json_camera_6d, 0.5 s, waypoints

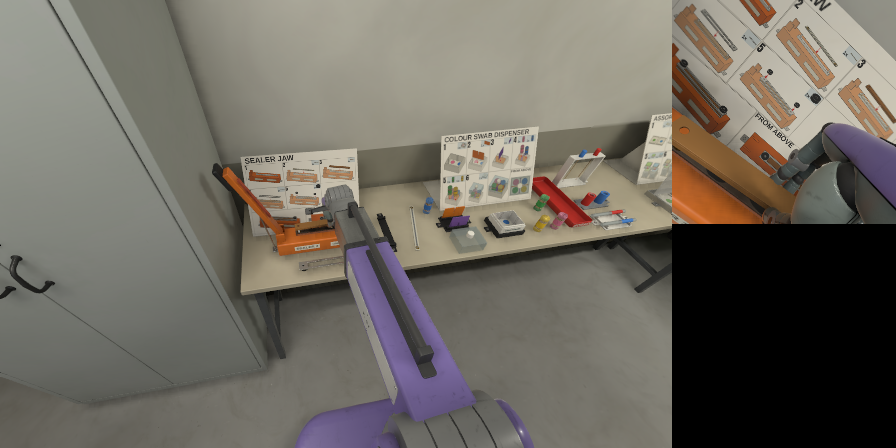R -25 -13 1032, 0 68 73, -17 -72 67, 18, tips 14 29 122, 24 61 123, 6 63 123, -8 28 65, -17 31 56. Base. Head -10 47. Camera 867, 0 -68 -73
{"arm": {"position": [-0.025, -0.013, 1.032], "rotation": [-0.985, 0.127, -0.119, -0.174, -0.720, 0.672], "gripper": 0.018, "thumb": [0.014, 0.029, 0.122], "index": [0.024, 0.061, 0.123], "middle": [0.006, 0.063, 0.123], "ring": [-0.008, 0.028, 0.065], "little": [-0.017, 0.031, 0.056]}, "base": [0.000, 0.000, 0.000], "head": [-0.175, 0.822]}

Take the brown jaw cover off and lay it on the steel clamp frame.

{"arm": {"position": [-0.011, 0.056, 0.976], "rotation": [-0.989, 0.109, -0.100, -0.148, -0.726, 0.672], "gripper": 0.003, "thumb": [0.017, 0.051, 0.114], "index": [0.022, 0.050, 0.120], "middle": [0.006, 0.053, 0.118], "ring": [-0.008, 0.028, 0.063], "little": [-0.016, 0.031, 0.057]}, "base": [0.000, 0.000, 0.000], "head": [-0.174, 0.822]}
